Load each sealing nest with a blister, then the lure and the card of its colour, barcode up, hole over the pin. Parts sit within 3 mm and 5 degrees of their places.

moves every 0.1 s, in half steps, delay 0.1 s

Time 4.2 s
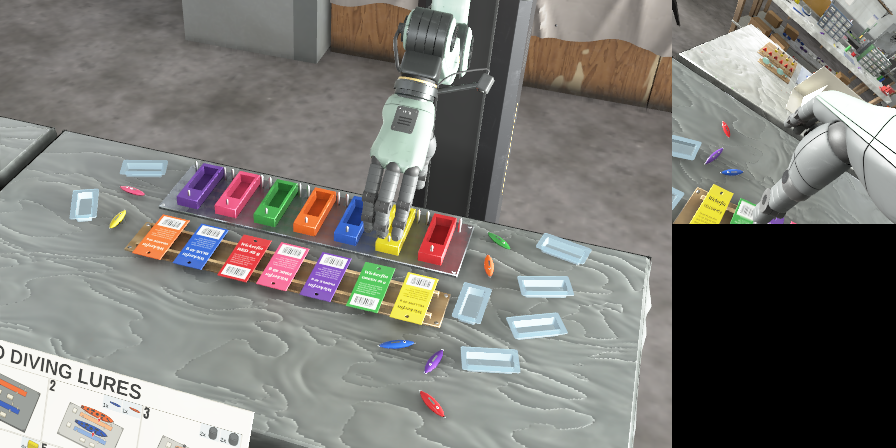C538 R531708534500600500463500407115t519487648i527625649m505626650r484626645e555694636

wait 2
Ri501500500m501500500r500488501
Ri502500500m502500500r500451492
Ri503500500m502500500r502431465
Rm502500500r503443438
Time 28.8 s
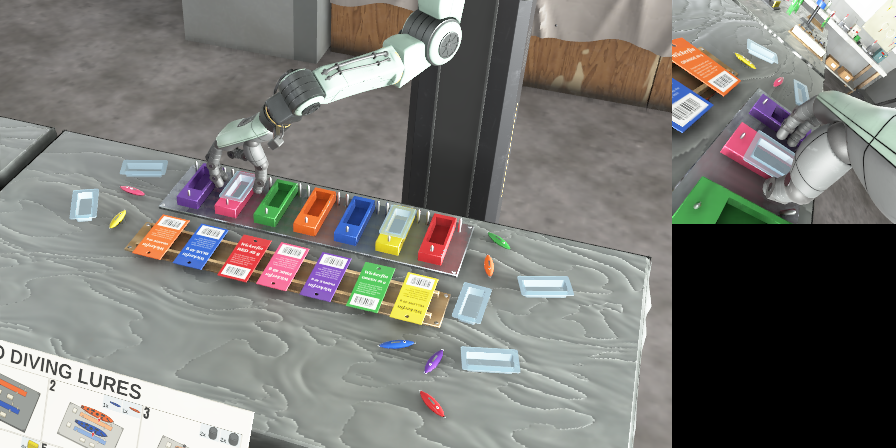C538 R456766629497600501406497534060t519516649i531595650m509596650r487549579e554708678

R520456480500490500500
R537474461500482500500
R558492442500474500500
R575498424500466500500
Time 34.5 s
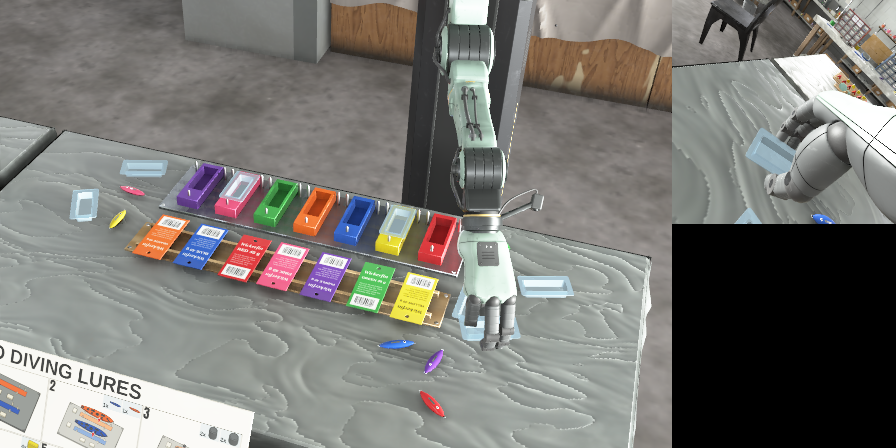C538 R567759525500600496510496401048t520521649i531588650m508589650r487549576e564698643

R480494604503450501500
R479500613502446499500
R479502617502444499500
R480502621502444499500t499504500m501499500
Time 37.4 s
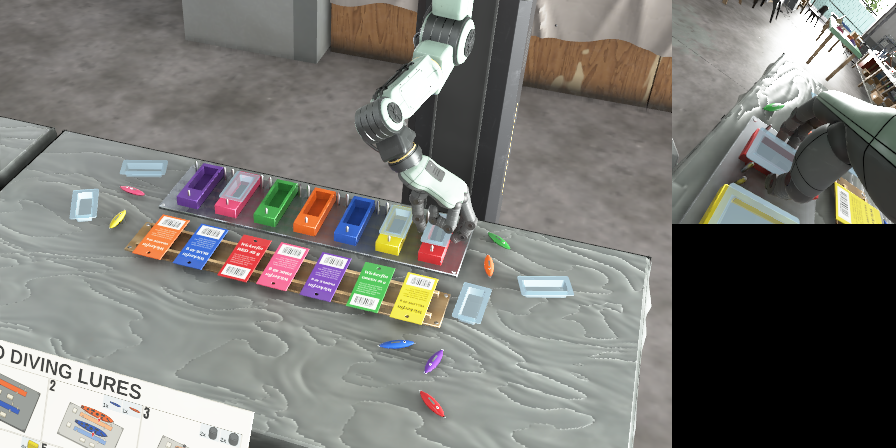C538 R556769595503600499594497467047t519522648i531588650m508589649r487549576e562709678

R500500500t500502500i500499500
Rt500501500m500499500
Rt500499500i500501500m500501500
hold
Rt500499500i500501500m500501500
Rt500499500i500501500m500501500
Rt500497500i500503500m500503500
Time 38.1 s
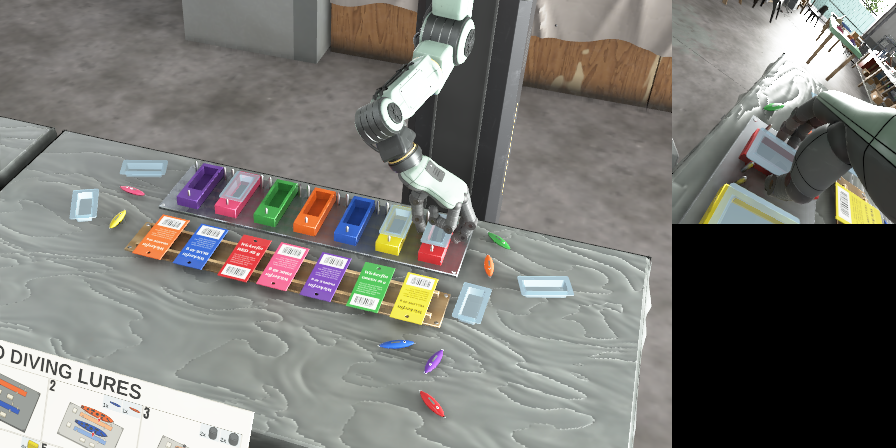C538 R556769595503600499594497467050t519520648i531589650m508590650r487549576e562709678

Rt500496500i500504500m500504500
Rt500497500i500505500m500504500r500500502
Rr500500503
R500490500
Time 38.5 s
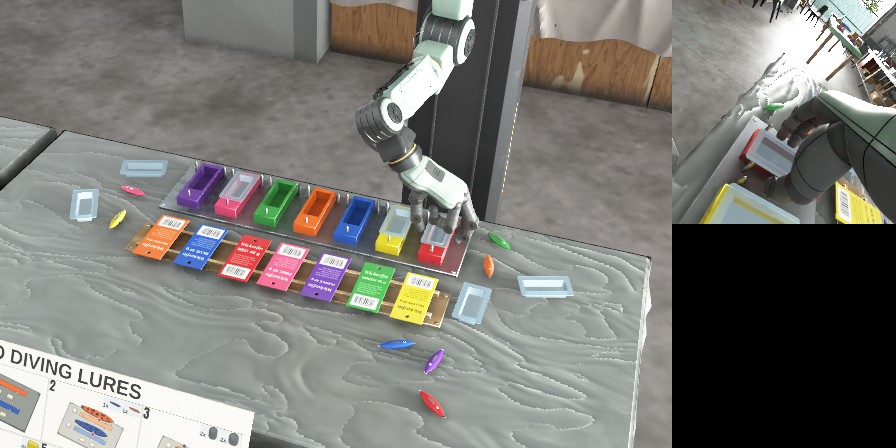C538 R556769595503600499594497467058t519517648i531594650m508594650r487549576e562709678

R500476500t501500500m500501500r500500502
R503460498500504500500
R510452493500508500500
R526462481502520499500
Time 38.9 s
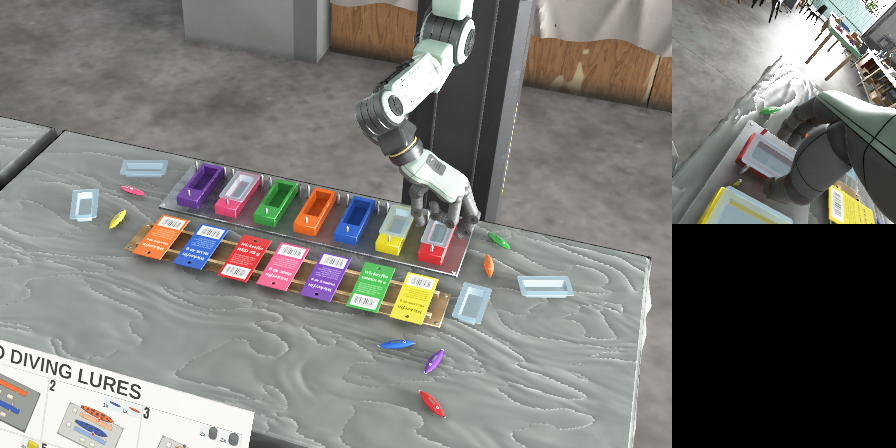C538 R556762595503600498593497465059t519517648i531595650m508596650r487549579e562709679

R543480467502532499500
R560492453500544500500
R570498446498554501500
R572500445497556499500
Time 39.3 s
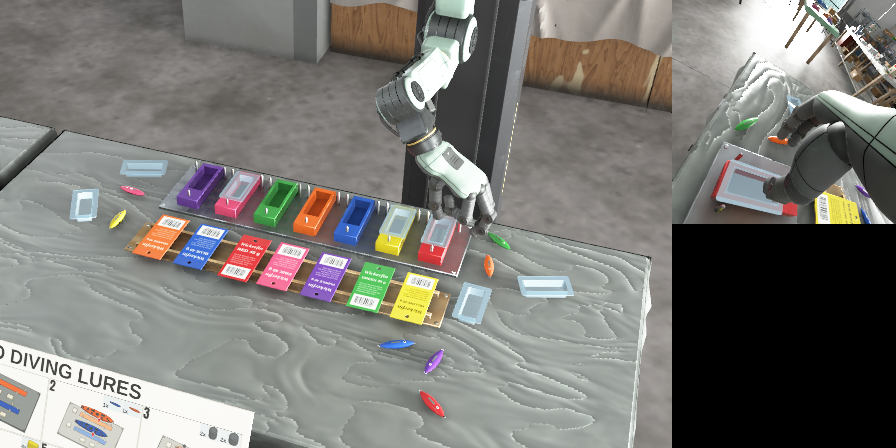C538 R567758587502600499580498440060t520517648i531595650m508596650r487549579e565709683

R566502451497552499500
R562500452497548499500
R560500453497546499500
R558502457497544499500
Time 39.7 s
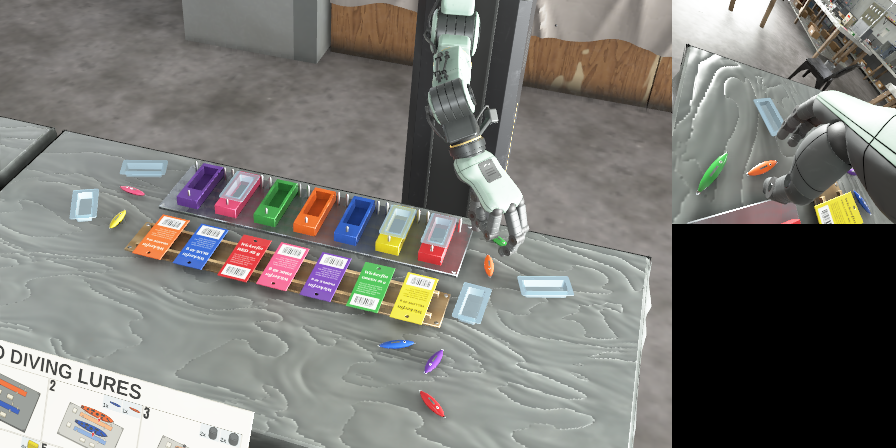C538 R581758576501600499552498414060t520517648i531595650m508596650r487549579e567710685

R556502458497542499500
R554504459497542499500
R554516459497540499500
R553526460497538499500
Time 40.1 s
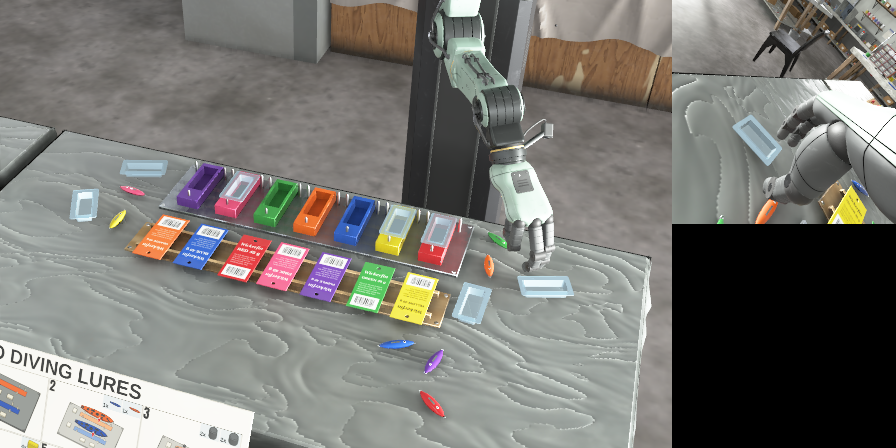C538 R592759568501600498525498403060t520517648i531595650m508596650r487549579e568709682

R541528468499532498500
R527524480500522500500
R512514489498510501500
R503504498
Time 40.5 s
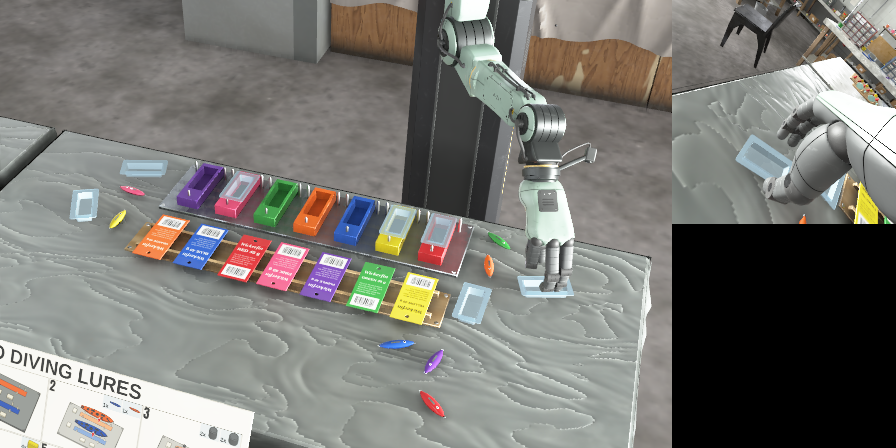C538 R601765561500600498501498400060t520517648i531595650m508596650r487549579e571709675

hold
hold
R500510500
R498520501502502499500
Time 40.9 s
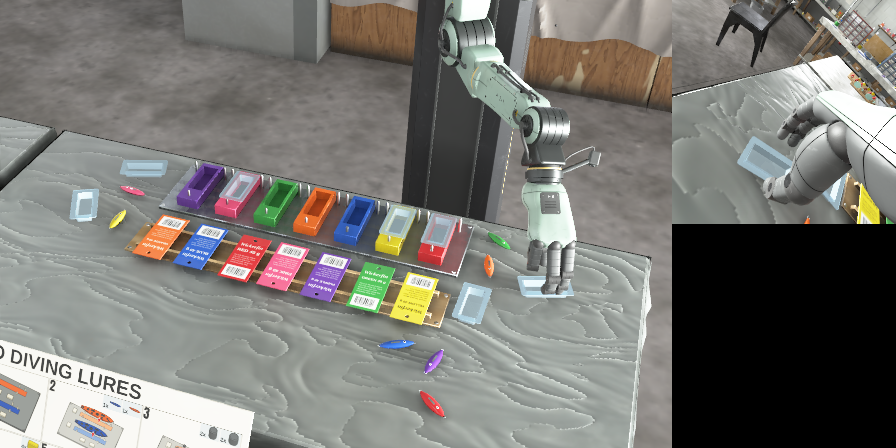C538 R601765560500600496501496400060t520517648i531595650m508596650r487549579e571708675

R499524503
R498522501
R498522501
R500516500
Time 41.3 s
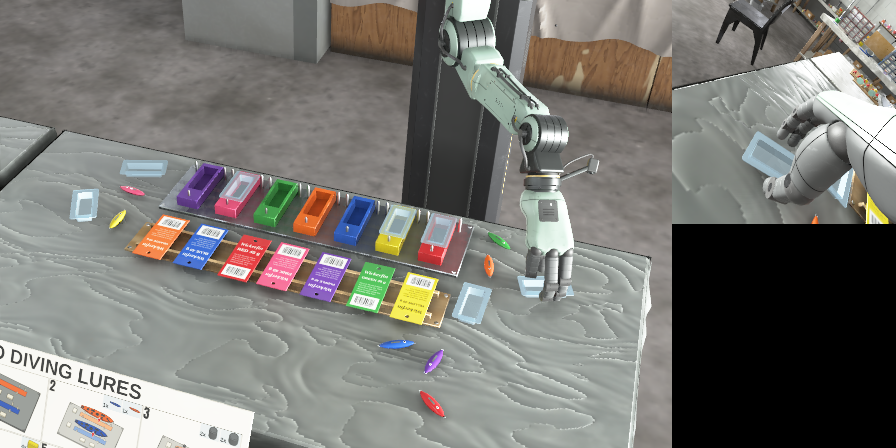C538 R601770561500600497500497400060t520517648i531595650m508596650r487549579e571708675

R502508499
hold
R500500500
hold
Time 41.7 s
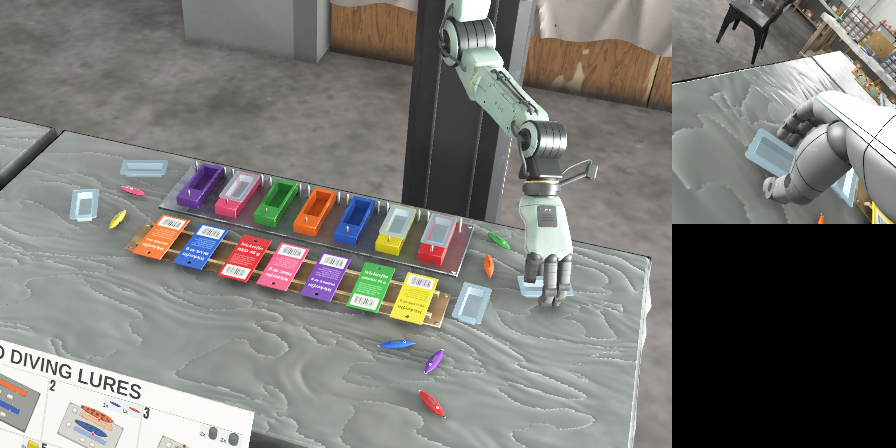C538 R601772560500600497500497400059t520517648i531595650m508596650r487549579e571708674

Rt500502500i500498500m500498500
Rt500505500i500495500m500495500
hold
Rt500504500i500495500m500495500
R500500500498500501500t500504500i500495500m500495500
Rt499500500i499500500m501500500
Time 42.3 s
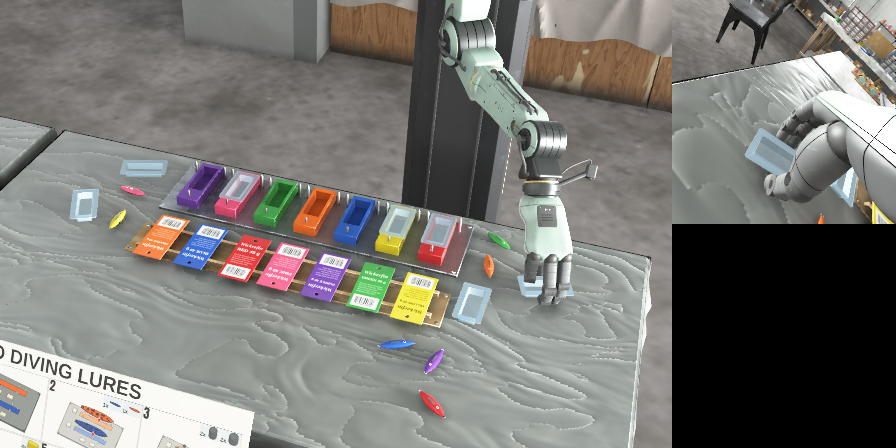C538 R601772560500600497500497400050t520521648i531590650m508591650r487549579e571708674

Rt500501500m500501500r500500499
Rt500502500i500501500r500500497
Rt501503500i500498500m500498500
R499498498
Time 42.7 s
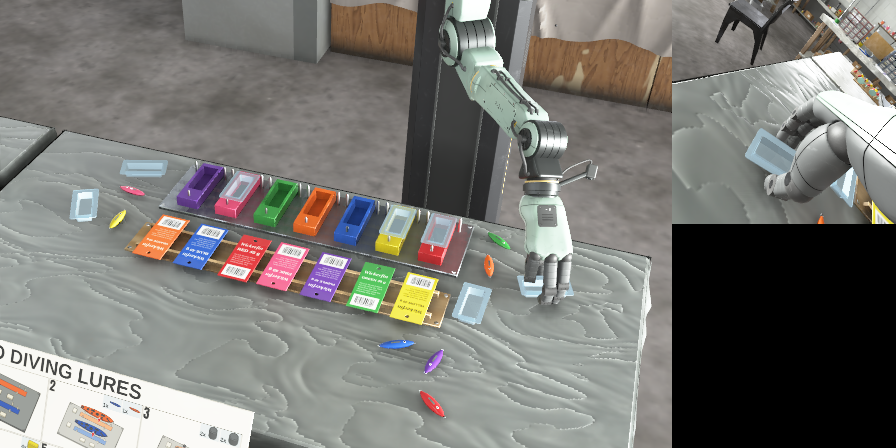C538 R601772560500600497500497400050t519521649i531590650m508591650r487549577e571708675

R500486500t500502500r500500499
R498470501
R486454507502506499500t500503500
R469442515502514499500
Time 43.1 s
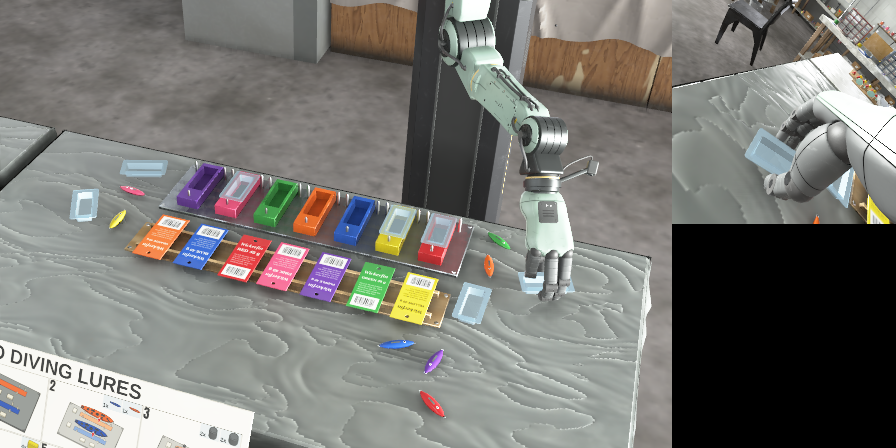C538 R600768561500600496499496400049t520521649i530589650m509590650r487549576e571709676

R444450528500524500500
R421468540501534502500
R403486550501542502500
R391496553500548500500
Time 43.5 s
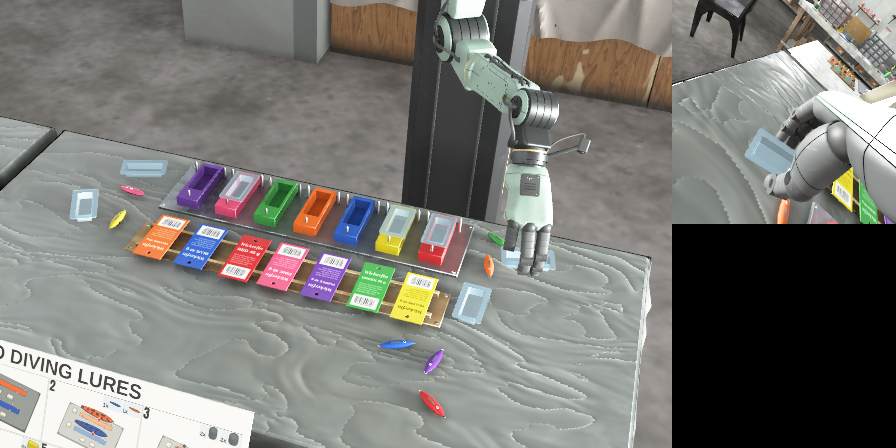C538 R587758567500600497478497402049t520521649i530589650m509590650r487549576e568709685

R386502556500550500500
R386502556501550502500
R387502558502550503500
R387502558502550503500
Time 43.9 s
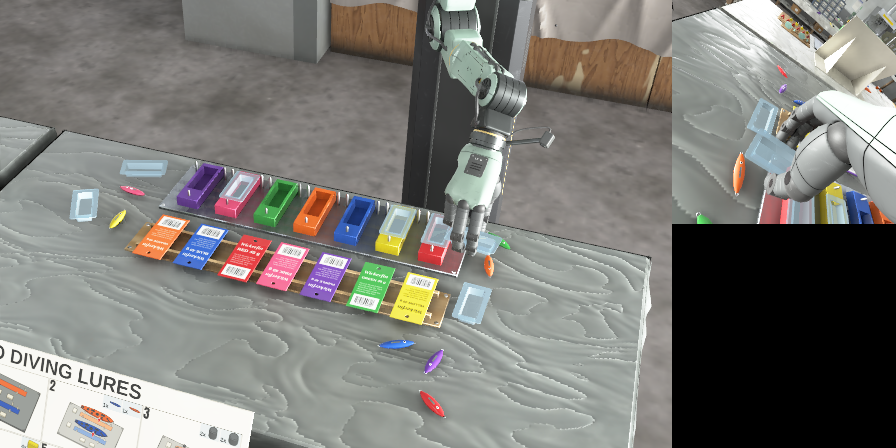C538 R565758578500600497448497415049t520521649i530589650m509590650r487549576e566710693

R386502556501550502500
R386502556501550502500
R386502556502550503500
R386502556502550503500
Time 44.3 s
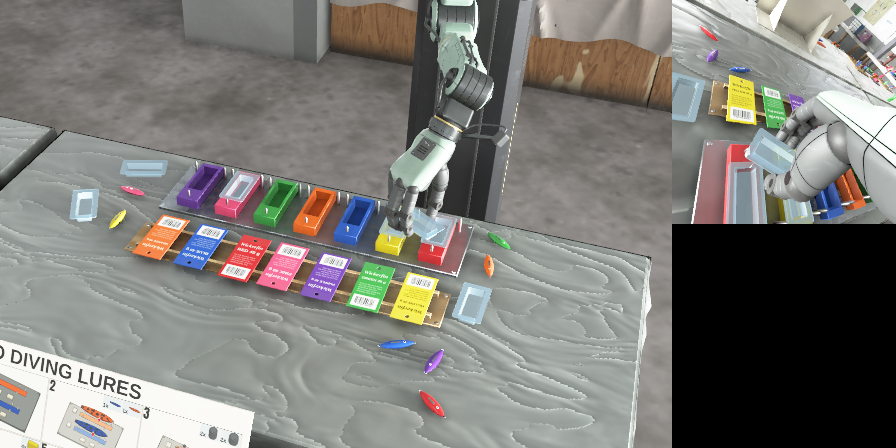C538 R537758592499600498418498443049t520521649i530589650m509590650r487549576e568709700

R386502556501550502500
R386502556501550502500
R386502556502550503500
R386500556502550503500
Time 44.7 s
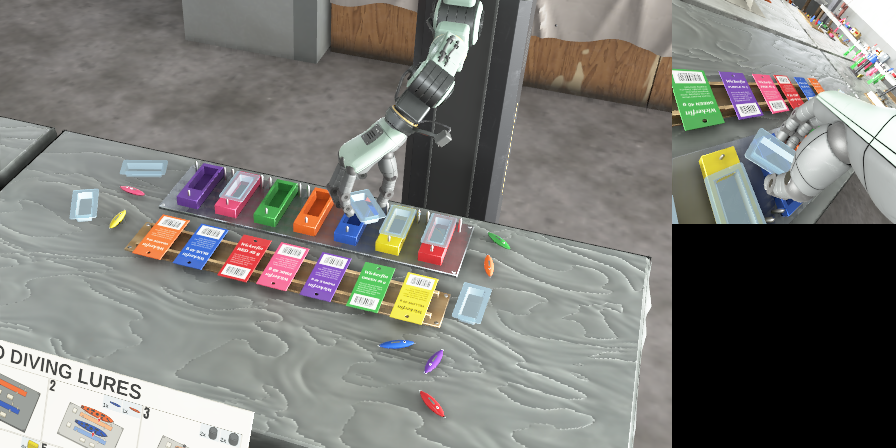C538 R513758604499600499403498477049t520521649i530589650m509590650r487549576e570709697

R386500556502550503500
R388502555502550503500
R397500551502546503500
R412502544501540502500
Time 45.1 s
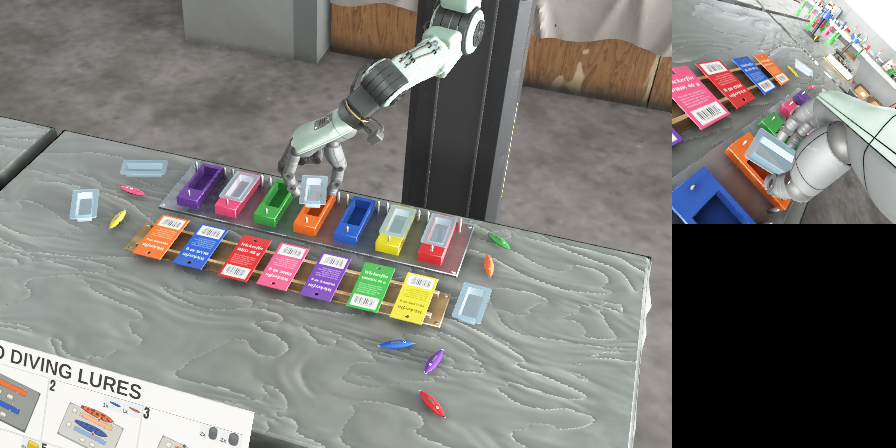C538 R491758615498600500401498510049t520521649i530589650m509590650r487549576e568710690

R436512530501528502500
R460522519502516503500
R482524509502508503500
R495522503
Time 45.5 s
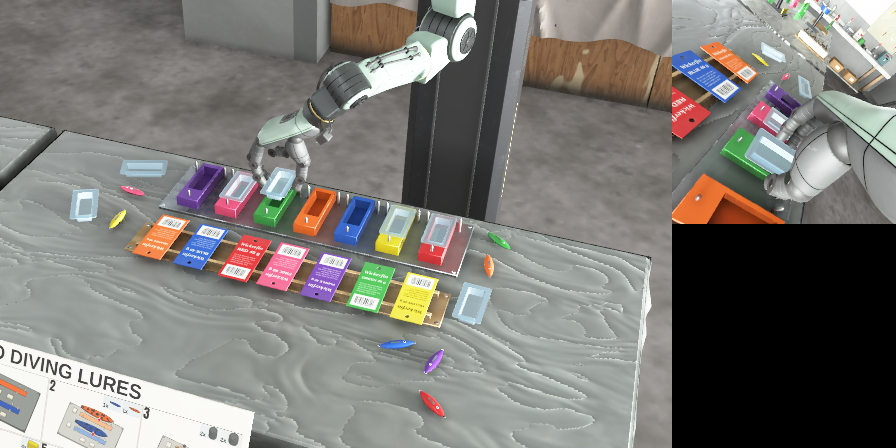C538 R476762623497600501405497532049t520521649i530589650m509590650r487549576e562709683

R500514500
hold
hold
hold
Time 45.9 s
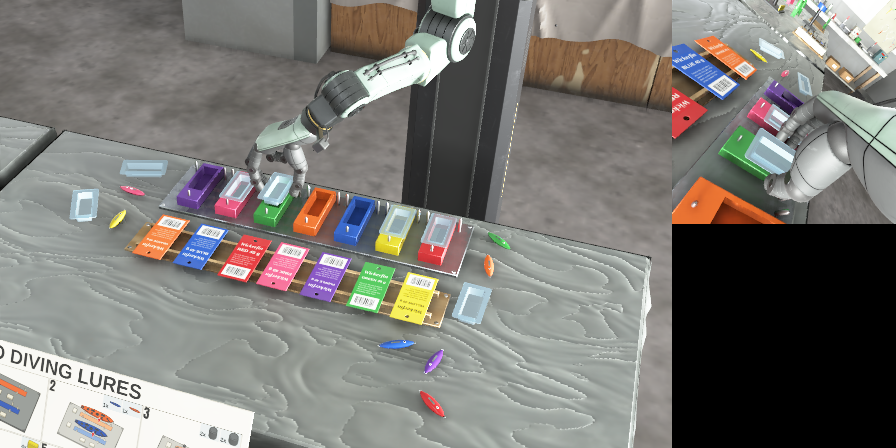C538 R476764623497600501405497532049t520521649i530589650m509590650r487549576e562709683

R500502500
R500504500
R500506500
R500508500
R500514500
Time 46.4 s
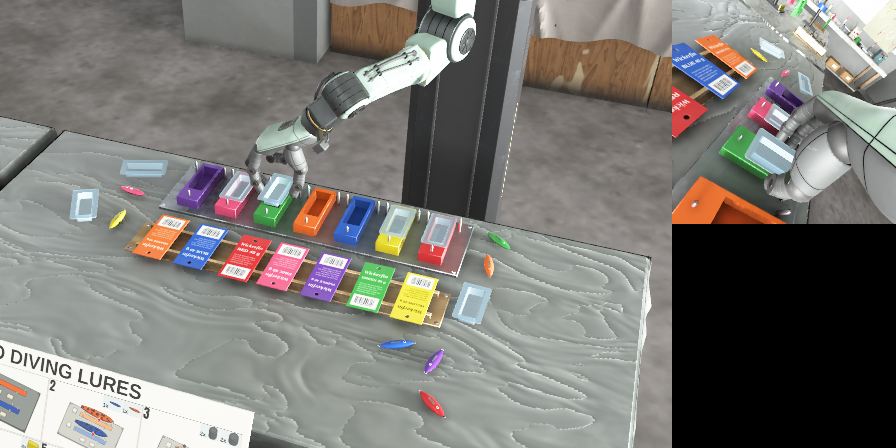C538 R476765623497600501405497532049t520521649i530589650m509590650r487549576e562709683

R500518500
R500516500
R500510500
hold
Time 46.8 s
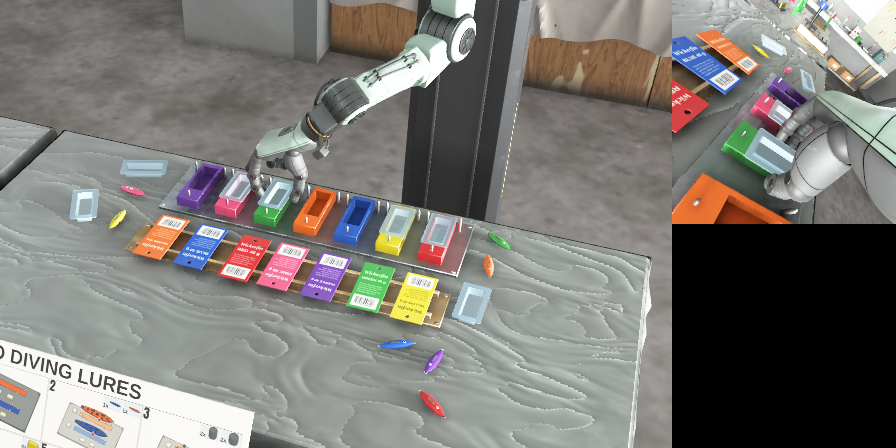C538 R476768623497600501405497532049t520521649i530589650m509590650r487549576e562709683

hold
Rt500502500i500499500
R500500500500502500500t500501500m500499500
Rt500499500i500501500m500501500
hold
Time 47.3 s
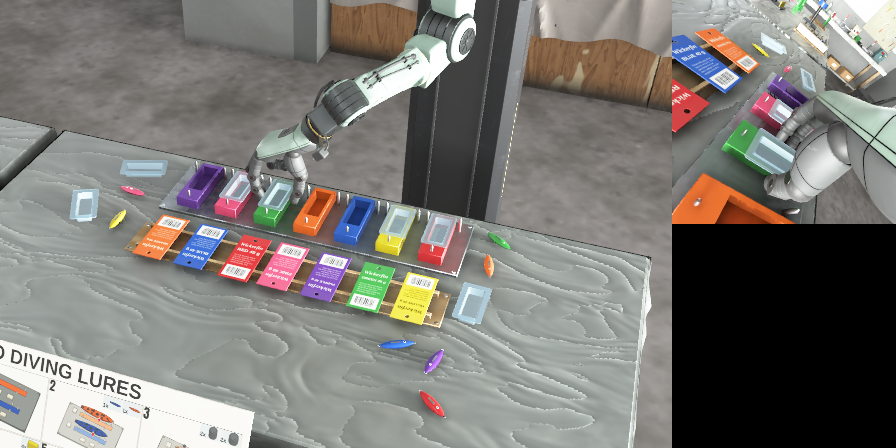C538 R476769623497600501406497533050t520521649i531590650m509590650r487549576e562709683

Rt500499500i500501500m500501500
Rt500499500i500502500m500502500
Rt500497500i500503500m500503500
Rt500496500i500505500m500505500r500500501
Rt500497500r500500503
R500490500i500502500
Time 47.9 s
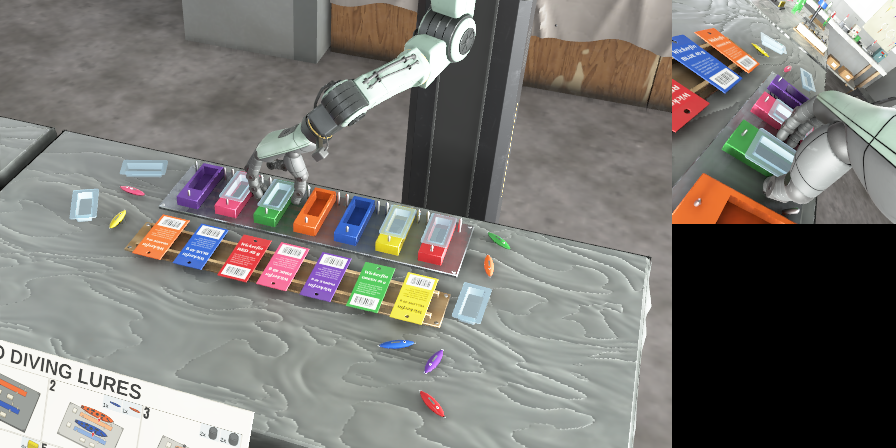C538 R476769623497600501406497533059t519517649i531595650m509596650r487549577e562709683

R500476500
R503462498500496500500r500500501
R510454493500490500500
R522462483500478500500
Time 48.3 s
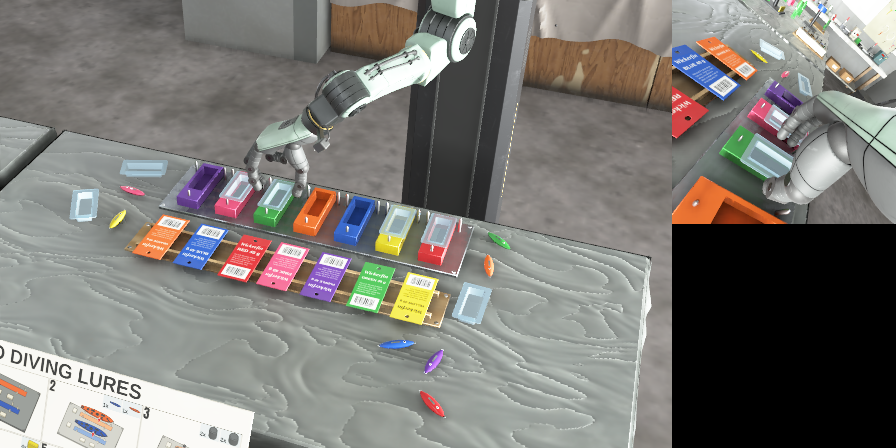C538 R477761622496600501405496530060t519516649i531596650m509596650r487549579e563709684

R536482471500466500500
R552494459500450500500
R562498449499438498500
R569500445499432498500
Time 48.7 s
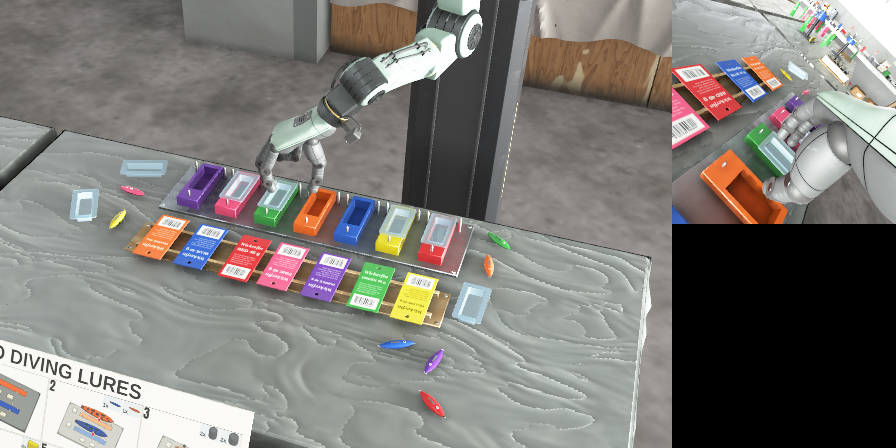C538 R486758615496600500400496500060t519516649i531596650m509596650r487549579e566710688

R571502444500430500500
R571502444499428498500
R571500441499428498500
R569500442499430498500
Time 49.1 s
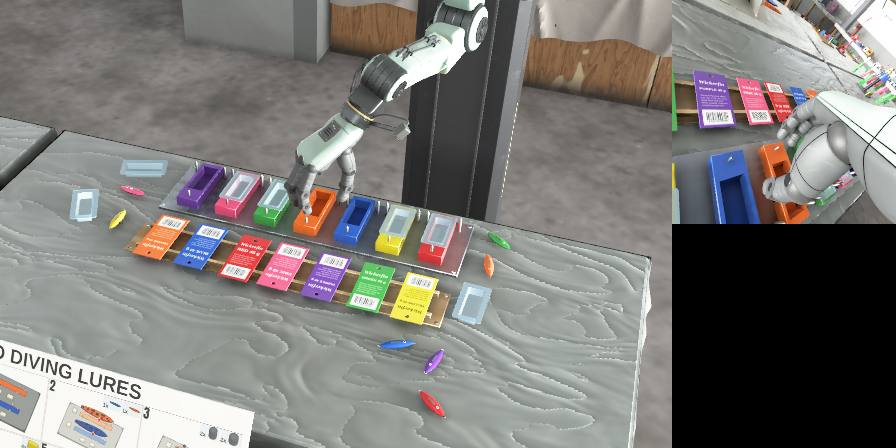C538 R503758601497600499417497444060t519516649i531596650m509596650r487549579e571709696

R569500442499428498500
R569500442496428498500
R571500441498430497500
R571500441499430498500
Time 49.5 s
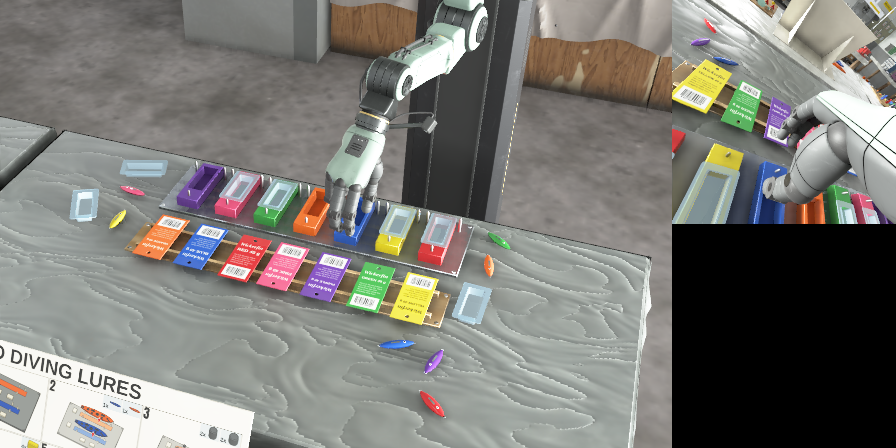C538 R518758588498600498458497409060t520516649i531596650m509596650r487549579e570709694

R571500441499428498500
R569502442498428497500
R569500442499428496500
R569500442501430497500
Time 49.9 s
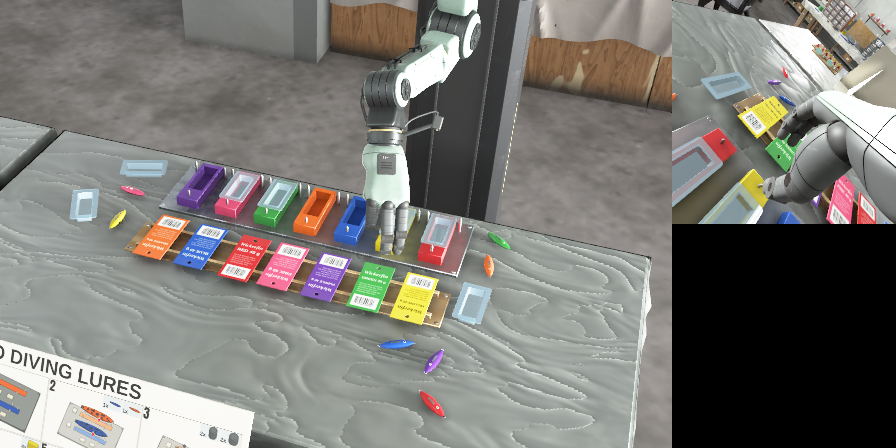C538 R534759575499600497511497401060t519516649i531596650m509596650r487549579e564709683

R570498439499430498500
R571500441499428496500
R571500441501428497500
R568498440501430497500
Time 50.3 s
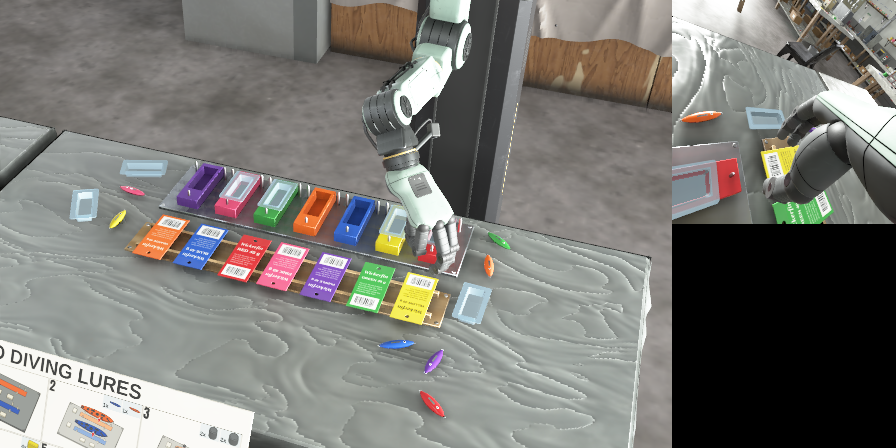C538 R550759563501600498561498421060t519516649i531596650m509596650r487549579e558706665

R569498442501430497500
R564498448501438497500
R554500455499448498500
R537510468499462498500
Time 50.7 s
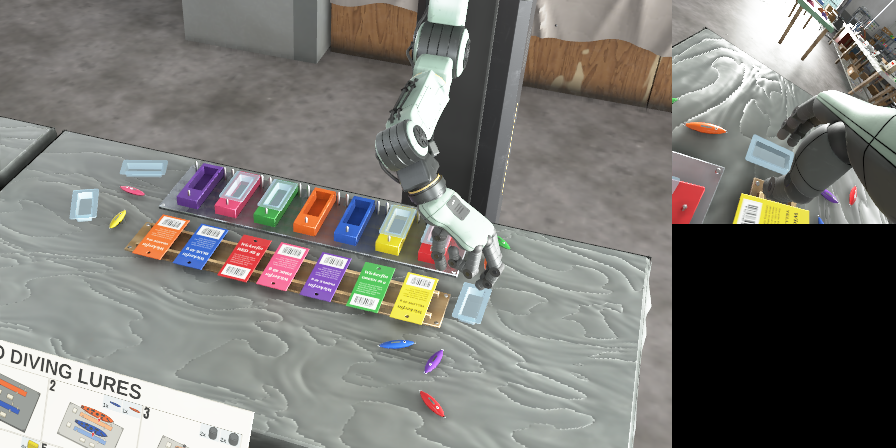C538 R563759551502600499590498457060t519516649i531596650m509596650r487549579e555698643

R522524483501478497500
R510530493502490499500
R501526497
R499516498
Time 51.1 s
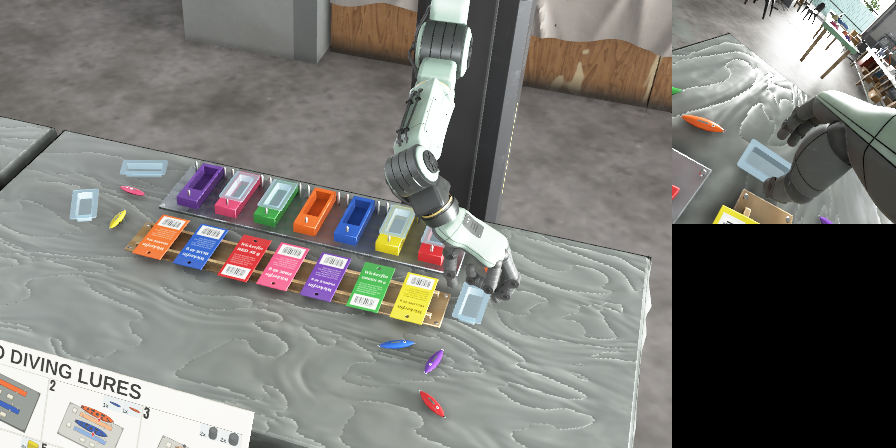C538 R566764549503600500594497467060t519516649i531596650m509596650r487549579e554694636

R500506500
hold
hold
R497508499497504499500
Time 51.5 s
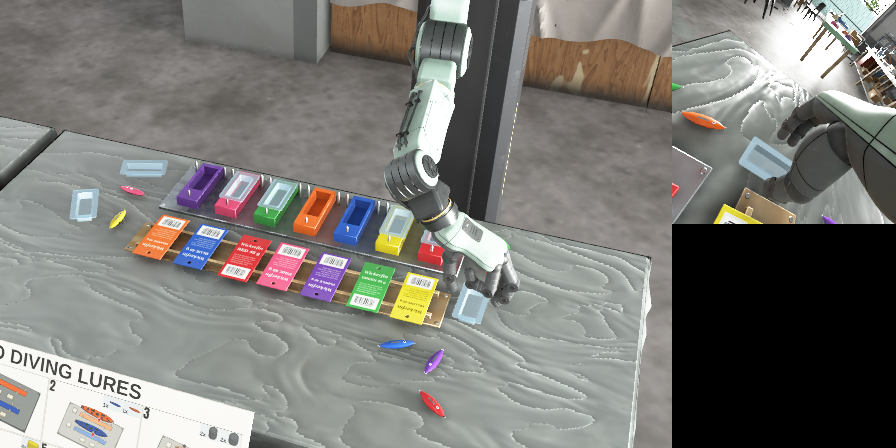C538 R567765549503600500594497467060t519516649i531596650m509596650r487549579e554694636

R497518499497506499500
R498524501500504500500
R500524500
R499522498
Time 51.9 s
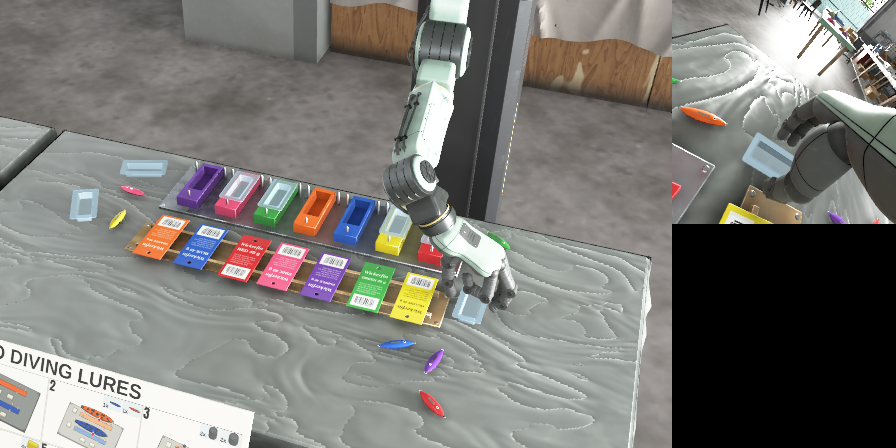C538 R566770549503600499593497464060t519516649i531596650m509596650r487549579e554694637

R499516498
R500508500
hold
Rt499501500
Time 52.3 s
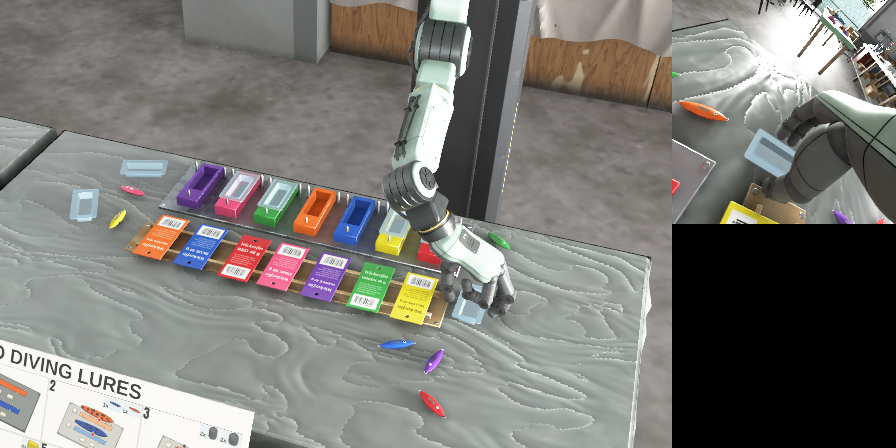C538 R566771548502600499593497464060t520516649i531596650m509596650r487549579e554694636

hold
Rt499502500i500498500m500498500
R501508502t499505500i500495500m500494500
R501510502i500495500
Ri500495500m500494500
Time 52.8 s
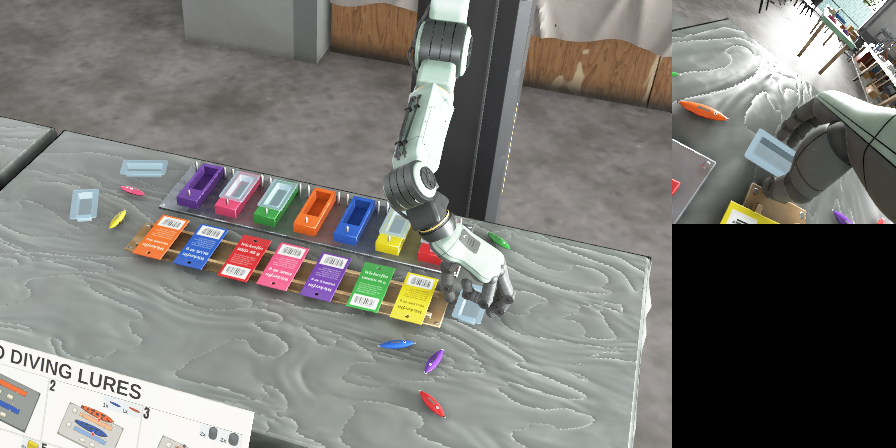C538 R566772548502600499593498464055t520517649i531591650m509591650r487549579e554694636

R503510501t499505500i500495500m500495500
hold
Rt499506500
hold
Rt499504499i500498499m500498499
